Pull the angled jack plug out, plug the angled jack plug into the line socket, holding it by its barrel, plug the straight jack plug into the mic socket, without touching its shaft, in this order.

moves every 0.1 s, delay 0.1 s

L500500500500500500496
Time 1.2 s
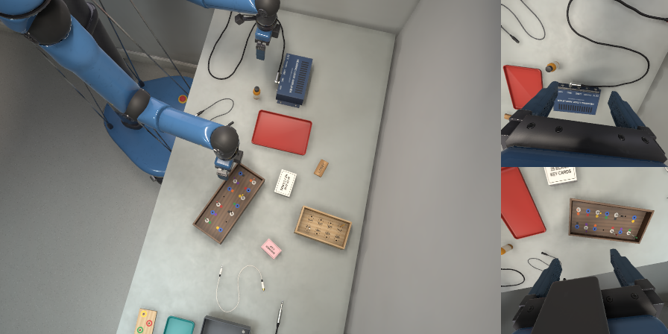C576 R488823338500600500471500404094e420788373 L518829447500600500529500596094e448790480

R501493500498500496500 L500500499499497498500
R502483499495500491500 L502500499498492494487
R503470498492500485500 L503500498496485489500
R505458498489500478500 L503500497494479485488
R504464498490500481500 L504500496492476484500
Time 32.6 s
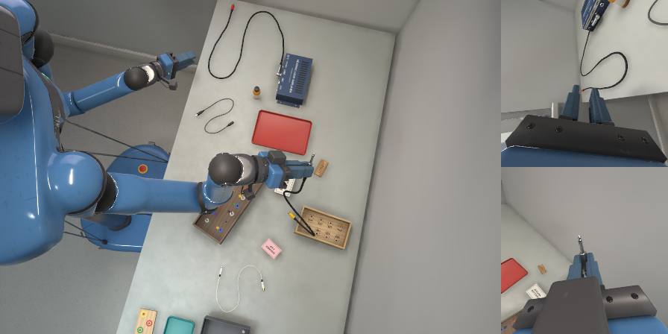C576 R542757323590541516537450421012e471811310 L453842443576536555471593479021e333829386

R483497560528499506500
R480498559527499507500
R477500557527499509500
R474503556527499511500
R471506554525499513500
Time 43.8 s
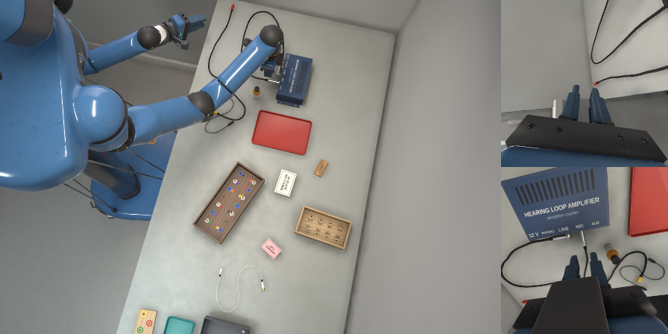C576 R522851434501600500477500403025e465809381 L462842481576536555471593479021e342829425

hold
hold
hold
hold
hold
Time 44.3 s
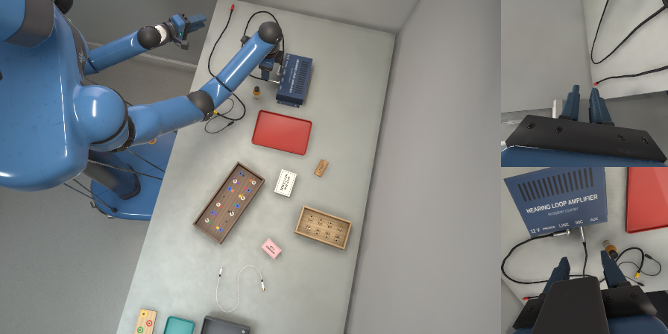C576 R521850434501600500477500403061e465809381 L462842481576536555471593479021e342829425

hold
hold
hold
hold
hold
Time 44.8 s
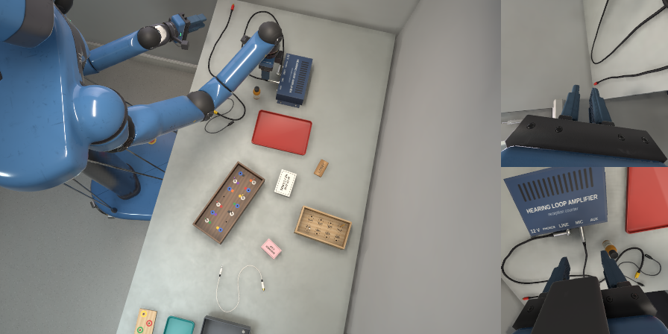C576 R521850434501600500477500403061e465809381 L462842481576536555471593479021e342829425

done
